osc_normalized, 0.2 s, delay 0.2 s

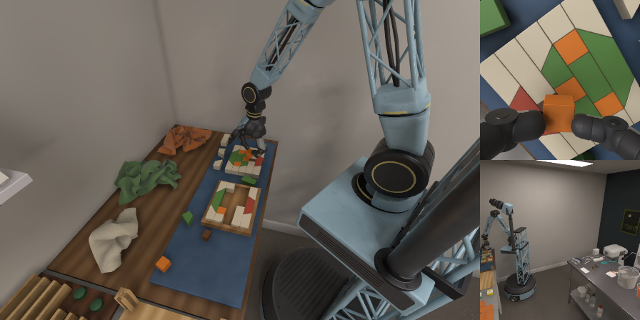R 545 61 87, 4 -1 -100, 100 -3 4, 21, tips 0 -25 158, 30 105 171, 0 20 160, -30 106 171. Camera 16 606 687, 56 -51 -65, -66 -75 3

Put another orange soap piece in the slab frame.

[-0.102, 0.217, 0.004, 0.001, -0.004, -0.265, 0.91, 0.000, 0.000, 0.000, 0.000, 0.000, 0.000, 0.000, 0.000, 0.000, 0.000, 0.000, 0.000]
